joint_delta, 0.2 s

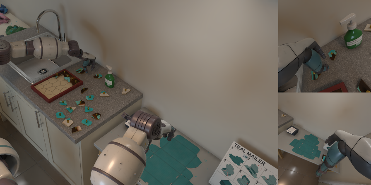R joints 29 106 18 100 101 -73 15, 605 -571 1355, 0 0 -100, 100 0 0, 119, tips 21 -14 152, 30 130 154, 6 130 155. L joints 116 42 -105 63 79 -47 34, 975 382 988, -1 -2 -100, -100 -9 1, 15, tips 21 -33 153, 23 -82 155, 8 -54 93. Torso joints 477. Base. Camera -18 -980 2286, 57 49 -66, 71 -70 10

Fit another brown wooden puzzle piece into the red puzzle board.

R500499500500500500501500t500500500i500500500m500500500 L484431503415472490554499t500500500i500500500m500500500 B500500500
